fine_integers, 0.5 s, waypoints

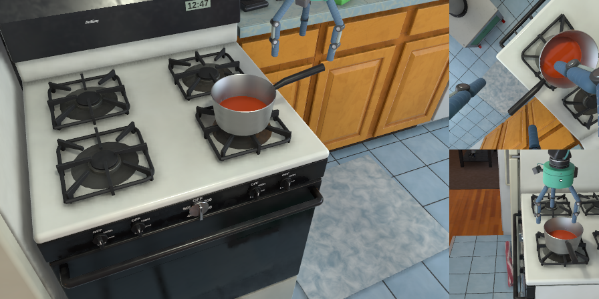R 697 155 1158, 0 0 -100, 0 100 0, 128. Camera -29 645 1644, 67 -27 -69, -37 -93 1
69654,15545,115832,3,31405,0,12799

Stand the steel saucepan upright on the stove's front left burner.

69242,15363,114681,1790,30020,837,11798
